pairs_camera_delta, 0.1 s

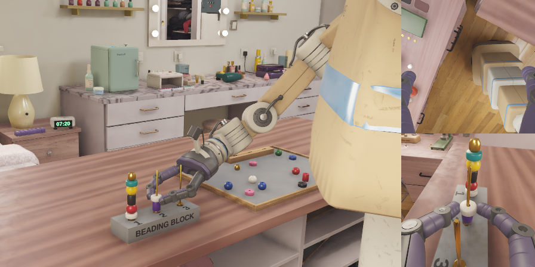R -80 121 925, -65 48 -59, -74 -20 65, 17, tips 0 -17 146, 0 17 147. L -262 -20 453, -3 97 25, 35 -22 91, 126, tips 0 75 146, 0 -74 147. Base. Camera 410, 4 -97 -25

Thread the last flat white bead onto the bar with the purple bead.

R: position x=+0 y=+1 z=+0 rotation rx=+0.1 ry=+0.1 rz=-0.1 grip=+1 thumb thumb_x=+0 thumb_y=-2 thumb_z=+0 index index_x=+0 index_y=+1 index_z=+0 | L: position x=+0 y=+0 z=+0 rotation rx=+0.0 ry=+0.0 rz=-0.1 | base forward=+0 left=+0 turn_left=+0.0
